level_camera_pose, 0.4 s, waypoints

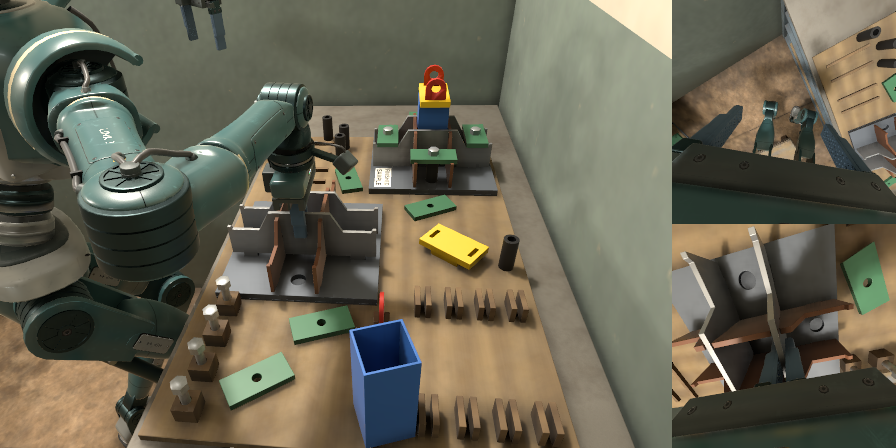R -81 461 608, 1 100 0, -11 0 -99, 6. L -302 282 1076, 0 100 0, 68 0 -73, 110. Base. Camera 549, -3 60 80, 100 5 0
R480615402501600500489500401006 L425570519500600500568500427110 B500500500

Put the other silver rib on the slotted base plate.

R480616402501600500489500401000 L424571519
